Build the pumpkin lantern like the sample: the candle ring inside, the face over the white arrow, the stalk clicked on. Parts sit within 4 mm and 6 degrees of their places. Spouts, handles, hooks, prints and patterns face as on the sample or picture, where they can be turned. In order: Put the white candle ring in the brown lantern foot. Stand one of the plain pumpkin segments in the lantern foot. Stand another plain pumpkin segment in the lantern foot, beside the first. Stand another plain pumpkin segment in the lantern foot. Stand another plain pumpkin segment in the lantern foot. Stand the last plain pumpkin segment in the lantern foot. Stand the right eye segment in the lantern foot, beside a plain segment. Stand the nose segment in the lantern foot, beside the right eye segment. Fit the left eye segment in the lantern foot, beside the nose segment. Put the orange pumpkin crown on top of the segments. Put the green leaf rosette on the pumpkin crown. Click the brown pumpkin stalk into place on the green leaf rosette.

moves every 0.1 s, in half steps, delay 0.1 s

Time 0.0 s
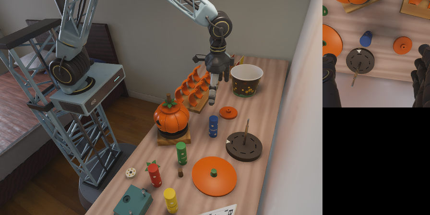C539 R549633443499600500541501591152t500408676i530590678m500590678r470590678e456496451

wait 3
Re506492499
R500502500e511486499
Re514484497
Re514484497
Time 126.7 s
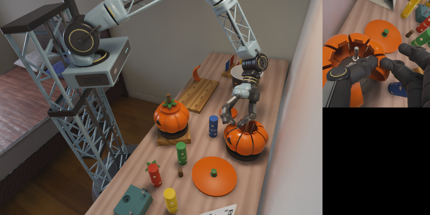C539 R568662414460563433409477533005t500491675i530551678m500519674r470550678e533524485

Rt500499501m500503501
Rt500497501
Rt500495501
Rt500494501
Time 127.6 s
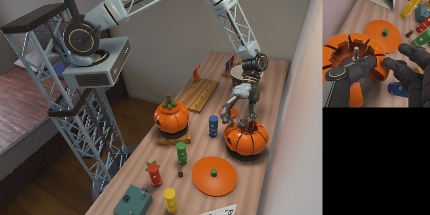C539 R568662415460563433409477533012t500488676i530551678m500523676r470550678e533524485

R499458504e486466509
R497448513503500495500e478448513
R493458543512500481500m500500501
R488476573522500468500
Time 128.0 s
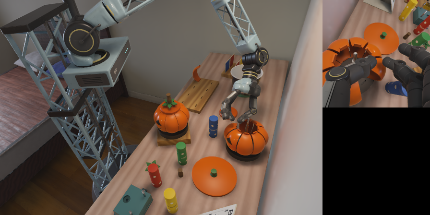C539 R568655416461564434408478533010t500489675i530551678m500523677r470550678e530517486

R481488597530500458500e440396526
R478494612536500453500e432394526
R478494622540500452500
R477494624542502451500
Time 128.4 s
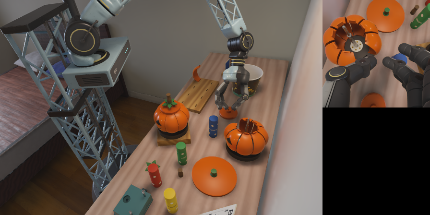C539 R565652435483584449405499530010t500489675i530551678m500523678r470550678e518496491

R478496628543502455500
R476496630544504459500
R478498628545504465500
R477498626545504471500
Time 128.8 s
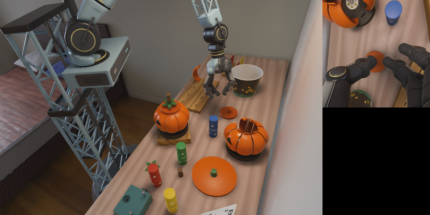C539 R561652463513596476409521535010t500489675i530551678m500523678r470550678e506480492

R480498628544504478500
R480500630545504484500
R482500627545504490500e519502414
R483500625544504494500
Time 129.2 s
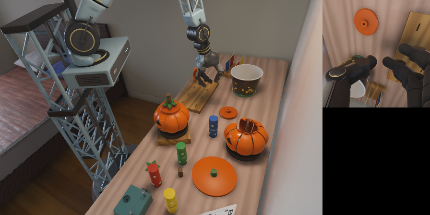C539 R557652491530595505414525545010t500489675i530551678m500523678r470550678e502475486

R483500627543504501500
R482502631544502506500
R486502630543502511500
R487502626544500515500e560574392
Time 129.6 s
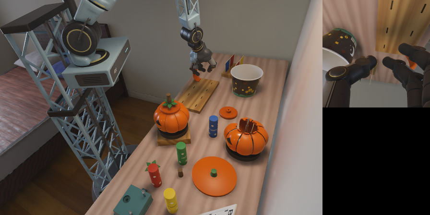C539 R553652519532590531416511554010t500489675i530551678m500523678r470550678e508478472

R486512622540500515500e566594395
R490524611537500516500e567606417
R494530581527498512500e556596446
R496528548518498506500e539572464
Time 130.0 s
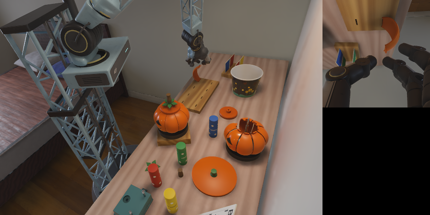C539 R549654545523581554418487555010t500489675i530551678m500523678r470550678e520494457

R498518519e523544474
R501508504504500501500e511522483
Re504508489
hold
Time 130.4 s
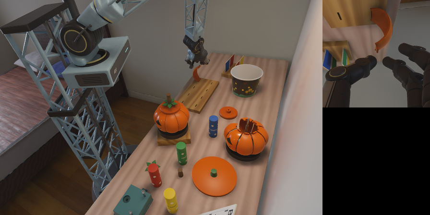C539 R549658551520577560418480553010t500489675i530551678m500523678r470550678e525503453

hold
R500506502
R498514502500498502500
R498518502
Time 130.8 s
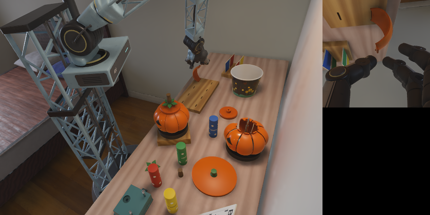C539 R549659551520577560418480553010t500489675i530551678m500523678r470550678e526504453

R498518500
R498518502
R500518502
R502514498
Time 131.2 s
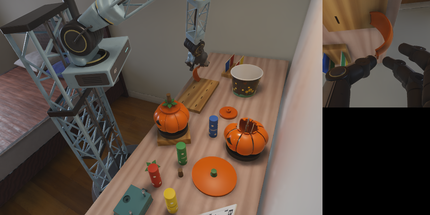C539 R548663552519577561417479552010t500489675i530551678m500523678r470550678e528508453

R502508498
hold
R500502500
hold
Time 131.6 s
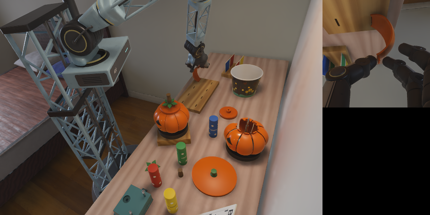C539 R548665552519577561417479552010t500489675i530551678m500523678r470550678e528510453

hold
Rm500494500
Rm500488496
Rm500487496
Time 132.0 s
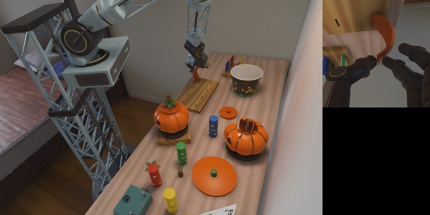C539 R549665552519577560417479552008t500489675i530551678m500520678r470550678e529510453

Rm500487495
Rt500502500m500487495
Rt500503499m500487494
Rt500505498m500487494
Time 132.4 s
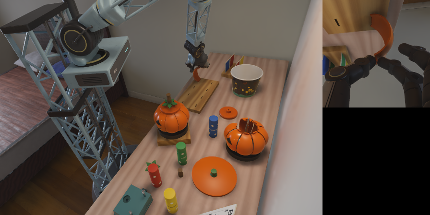C539 R548665552519577561417479552001t500487676i530551678m500511675r470550678e528510453

Rt500507497
Rt500509497
Rt500510496
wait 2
R500494500
R500484500
R500472500
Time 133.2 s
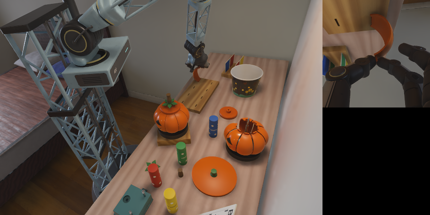C539 R548664552519577561417479552000t500488676i530551678m500511675r470550678e528510453

R500468498
R500470498
R500478500
R498488502
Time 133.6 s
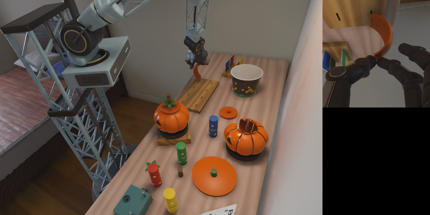C539 R549658552519577560417479553000t500488675i530551678m500511675r470550678e525504452

hold
hold
hold
R502490489
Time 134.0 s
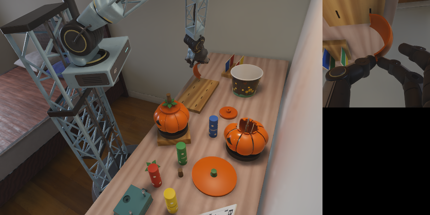C539 R548657552519577560417479552000t500488675i530551678m500511675r470550678e525503452

R503478477500502500500
R508466445498508500500
R512462417498512500500
R517474394498514502500
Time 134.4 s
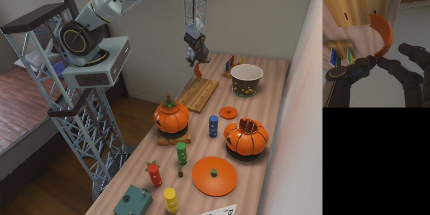C539 R550652544521578559419480556000t500488675i530551678m500511675r470550678e522499447

R520490381498514502500
R519498375498514500500
R519500377500516500500e458502397
R519500377500516500500e456506395
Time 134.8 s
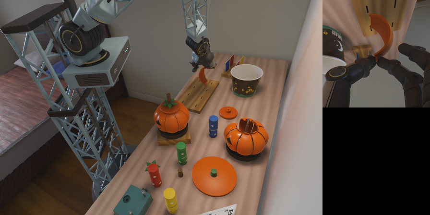C539 R554649519527579555426480564000t500488675i530551678m500511675r470550678e514494428

R519500377500516500500e451508400
R519500377498516500500e447508403
R519500377498516500500e443512404
R521500376500516500500e440514409
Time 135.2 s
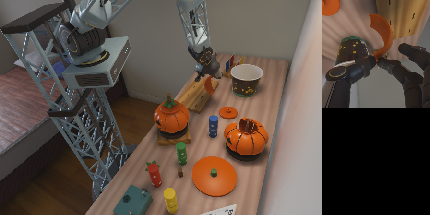C539 R558649492533579551434480573000t500488675i530551678m500511675r470550678e503496407

R519500377502516500500e434518408
R519500377500518500500e430524409
R519500377500518498500e427526412
R519500377502516498500e424532417
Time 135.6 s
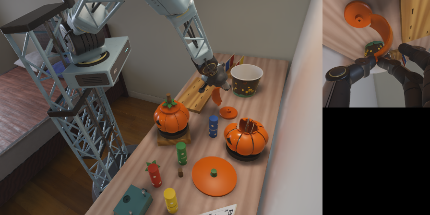C539 R562649466539579547444480580000t500488675i530551678m500511675r470550678e489500387

R519500377502516500500
R520500372502516500500
R519504375502516498500
R521516383502514498500e438550442
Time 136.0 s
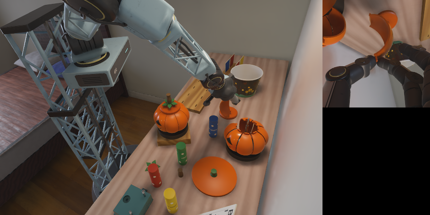C539 R566649439545578544453479586000t500488675i530551678m500511675r470550678e472508368

R521528395502514498500e453554453
R517528429e470548466
R508520461500506498500e486528483
R503510485e499508496
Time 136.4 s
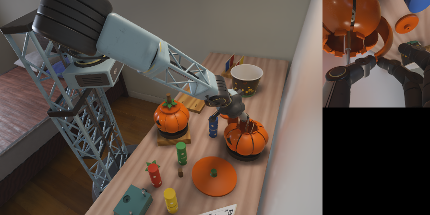C539 R570654420549577541459478589000t500488675i530551678m500511675r470550678e460520357

R501506496e502504500
Re502498502
hold
hold
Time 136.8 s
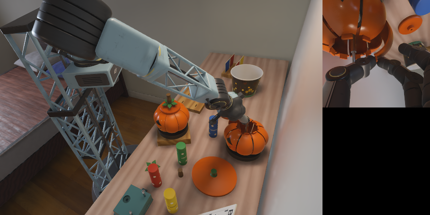C539 R570655419550577540460479589000t500488675i530551678m500511675r470550678e460521356

hold
hold
hold
R498506502
R498512502
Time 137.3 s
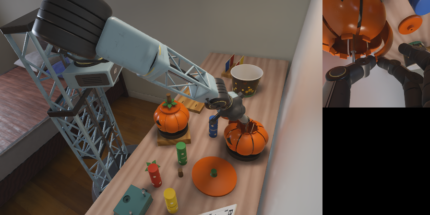C539 R570655419550577540460479589000t500488675i530551678m500511675r470550678e460521356

R498516500
R500516500
R500512500
R500508500
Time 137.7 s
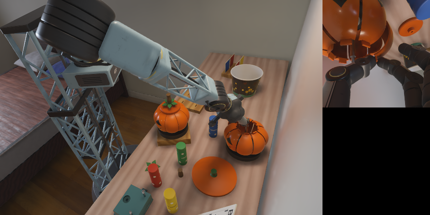C539 R570659419550577540460479589000t500488675i530551678m500511675r470550678e461523356

R500506500
R500506500
R500506500
hold
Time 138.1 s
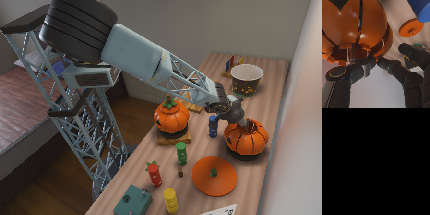C539 R570660419550577540460479589000t500488675i530551678m500511675r470550678e462524356

hold
hold
R502504498502500502500
R501508496
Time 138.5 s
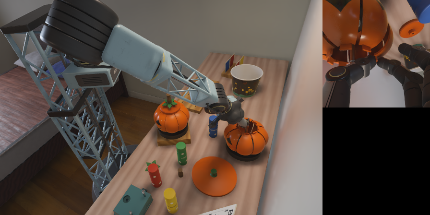C539 R570661419550577540460479589000t500488675i530551678m500511675r470550678e462524356

R503512493502500502500
R503510497502498502500
R502508498
R502506498
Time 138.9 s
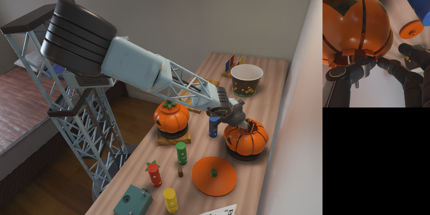C539 R570663418548577542460477589000t500488675i530551678m500511675r470550678e460529354

R500502498500500502500
R500502500
R500500500
hold
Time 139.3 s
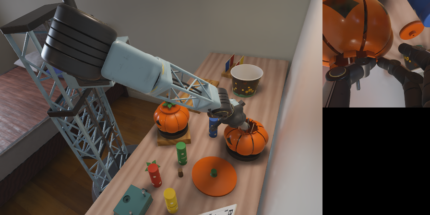C539 R570664418547577542460476589000t500488675i530551678m500511675r470550678e460531353

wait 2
Rt500502499m500506499
Rt500503498
Rt500504498m500506499
Rm500506499
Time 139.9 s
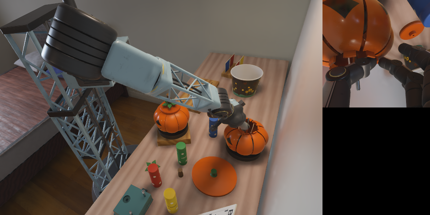C539 R570664418548577542460476589003t500489675i530551678m500515674r470550678e460531353

Rt500502499m500506499
Rt500500501m500506501
Rt500497502m500503501
Rt500495503
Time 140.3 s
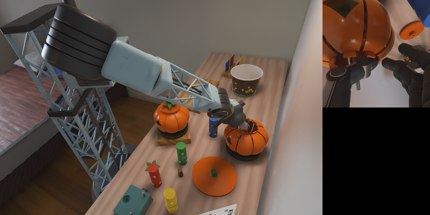C539 R570664418548577542460476589007t500491674i530551678m500522673r470550678e460531353

Rt500496502
Rt500499500m500499501
Rt500501499m500499502
Rt500502499m500498502
R500498500m500499502
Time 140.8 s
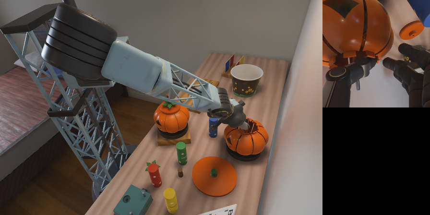C539 R570664418548577542460476589011t500488676i530551678m500523676r470550678e460531353

R500492500m500500502
R500484500
R500470502
R501458504
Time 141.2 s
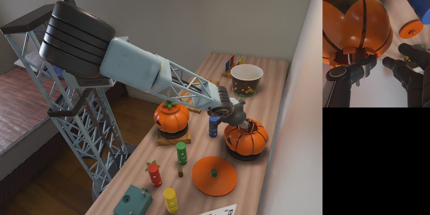C539 R570661418548577542460476589010t500489675i530551678m500523678r470550678e460530353

R500448510
R500446516
R500448527
R503452530
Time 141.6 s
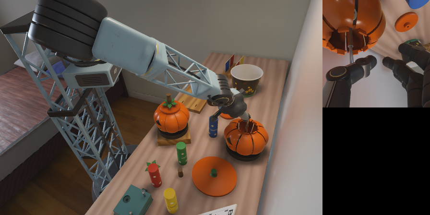C539 R570651420548577542460476589010t500489675i530551678m500523678r470550678e458522355

R503466530
R501478522
R501490512
hold
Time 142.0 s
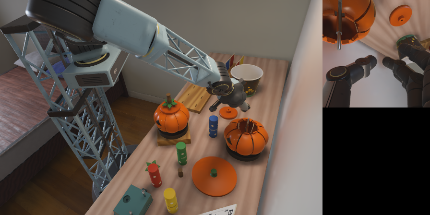C539 R571644426548577542460476589010t500489675i530551678m500523678r470550678e459513359

hold
hold
Rt500496501i500504500m500503501r500504501
Rt500478507i500517500m500519505r500517501
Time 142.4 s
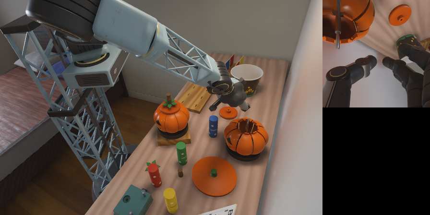C539 R571644426548577542460476589010t500489675i530551678m500523678r470550678e459513360

Rt500452509i500547495m500543506r500547495
Rt500433503i500564482m500553501r500560485
Rt500439495i500548484m500549495r500549482
Rt500460492i500529484r500525487
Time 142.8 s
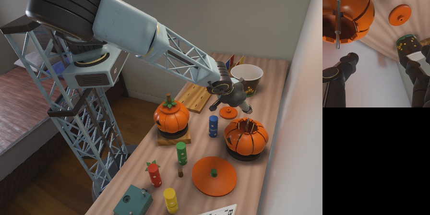C539 R571644426548577542460476589106t500439685i530604670m500568684r470603672e459513359

Rt500477493i500513491m500515496r500513491
Rt500487495i500507494r500509493
Rt500493497
R499494504t500501499m500497500
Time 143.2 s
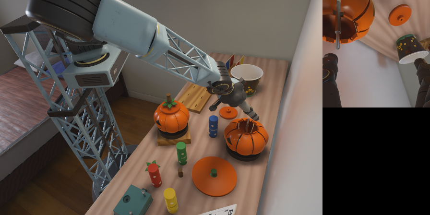C539 R571644426548577542460476589152t500409677i530623658m500590678r470622659e459513359

R501484514497502505500t500506500m500493500
R503482530494504512500t500509500m500490500r500501499
R506490546489504517500t500511499m500490499
R507498556486506522500t500510499m500490499e587418601
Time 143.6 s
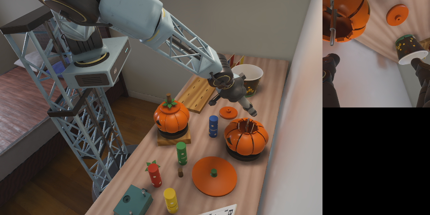C539 R571641430544581539463476590142t500415677i530621660m500581679r470624657e464507365

R507500558487508523500t500508499m500490499e586428608
R506510556486506522500t500507500m500490500e581446603
R506522552486506520500t500506500m500490500e579466595
R505530550486506520500t500507500m500489500e575482588
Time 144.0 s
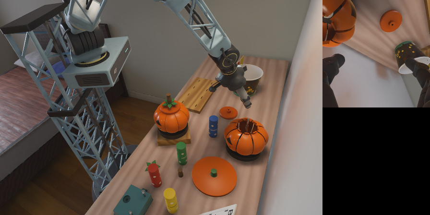C539 R572643441533590529471480594120t500425676i530621660m500569678r470625657e481492386

R505530550486508520500t500508500m500488500e570492581
R504532552486508520500t500508500m500488500e565504571
R505538560484508522500t500508500m500488500e572518572
R508548570481510525500t500508500m500489498e579538570
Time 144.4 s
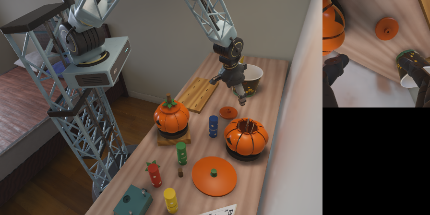C539 R573650452521596519479486597098t500433676i530621660m500555678r470625657e496491402

R509556578479510527500t500509500m500489493e584558563
R508566570479510525500t500509500m500489488e582570562
R507578558482508520500t500510500m500489485e579574566
R504586538489506513500t500509500m500490489e564570555
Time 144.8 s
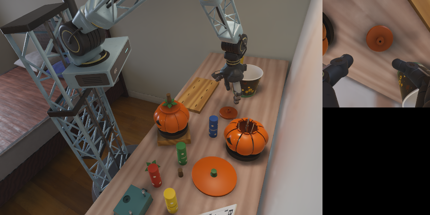C539 R575663466504600504488497599073t500443676i530621660m500539669r470625657e513502415

R502588518t500509497m500496494e547562536
R498582502t500510491m500497498e533554519
R500572498t500511486m500497499e527552512
R500552500t500511485e518536508
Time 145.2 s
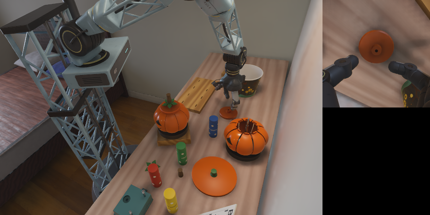C539 R575681470499600500490500599054t500455671i530621660m500532660r470625657e524516424

R500530502t500510489e510520508
R500510500t500506498i500503497m500497499r500499501e503506505
R498502498t500495505m500500501r500500501e500500502
Rt500497501m500500501e500498500
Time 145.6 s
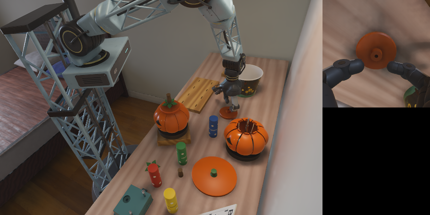C539 R575687470500600500489500599040t500466659i530621660m500529660r470625657e526522425

R500500500t500501498i500504496
Rt500505496
Rr500501499
R500512500
